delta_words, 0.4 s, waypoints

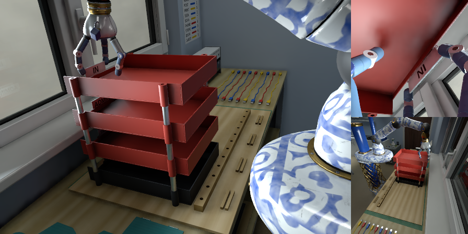R -227 193 785, -16 98 7, -90 -18 40, 96, tips 0 -52 147, 51 27 147, -51 27 147. Base. Camera 519, -4 42 90, 100 8 0

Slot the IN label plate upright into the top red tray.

R down 5 away 1 tipaway 0 close 15t500499500i493498500m507499500 B500500500
